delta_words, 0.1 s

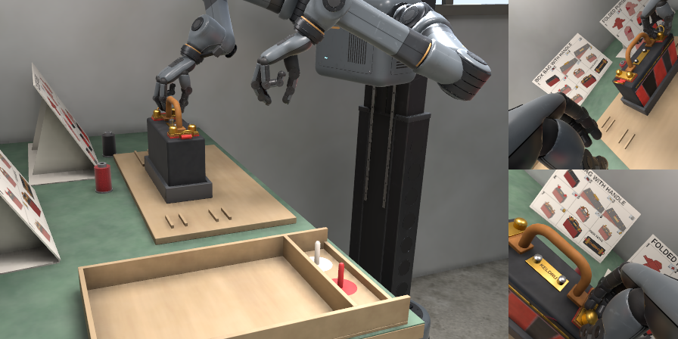R -210 326 1468, 1 100 1, -90 1 -44, 17, tips 16 30 123, 25 64 124, 6 63 124, -13 40 64. L 49 231 1158, 1 100 0, 100 -1 3, 22, tips 17 -27 124, 25 -66 125, 6 -66 125, -13 -41 66. Base. Camera 519, 0 32 95, 100 -1 0

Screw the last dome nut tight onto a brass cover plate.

R down 1 away 1 ccw 6 close 5t501505500i500501500m500498501r500500503 L right 0 tipaway 0 open 1t500500500i500500499m500500500r500500500 B500500500
